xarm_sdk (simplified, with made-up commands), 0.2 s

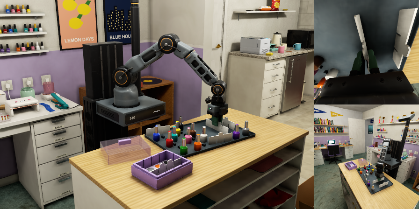R 508 256 44, 0 0 -100, 16 99 0, 14. Base. Camera 1461 -971 622, -72 62 -30, 65 76 0
arm.set_servo_cartesian([508.0, 256.4, 44.4, 180.0, -0.2, 170.7])
arm.set_gripper_position(122)
base.move(0.0, 0.0, 0.0)

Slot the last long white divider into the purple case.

arm.set_servo_cartesian([508.0, 256.4, 44.6, 180.0, -0.2, 170.7])
arm.set_gripper_position(0)
base.move(0.1, 0.0, 0.0)
